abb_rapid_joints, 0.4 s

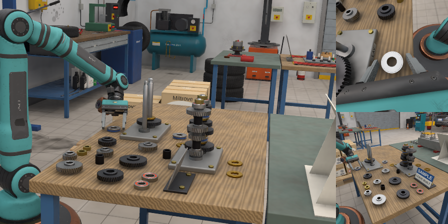R joints -56 -5 128 -32 91 -39, 366 246 21, 18 -69 -70, -97 -26 0, 75. Base. Camera 983 -1557 536, -20 95 -23, 97 22 5
MoveAbsJ [-56.5,-5.4,127.9,-32.2,91.0,-39.2], vmax, fine, tool0;
g_MoveTo 75.1;
Set_base [0.0,0.0,0.0];

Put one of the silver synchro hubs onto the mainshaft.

MoveAbsJ [-56.3,-5.3,128.1,-32.2,90.7,-39.1], vmax, fine, tool0;
g_MoveTo 46.1;
Set_base [0.1,0.0,0.0];
